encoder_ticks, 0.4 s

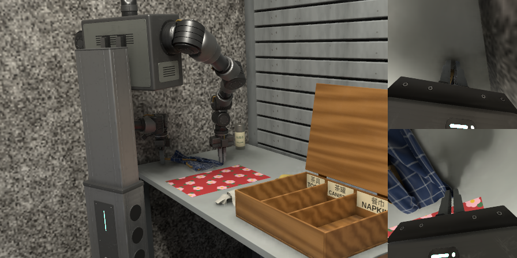R joints 65 0 -119 51 -50 -4 92, 536 -78 28, 4 4 -100, 82 -58 1, 7. L joints 4 -1 -21 88 47 -91 94, 413 198 20, 1 0 -100, 87 50 0, 9. Torso joints 943. Base. Camera -1256 -1229 639, 79 58 -21, 58 -81 -6
2789,2046,695,2627,1483,2007,3090,7,2090,2042,1813,3044,2578,1011,3119,9,943,0,0,2048

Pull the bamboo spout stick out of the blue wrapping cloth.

2789,2046,695,2627,1483,2007,3090,7,2076,2050,1810,3061,2593,1009,3130,0,943,0,0,2048
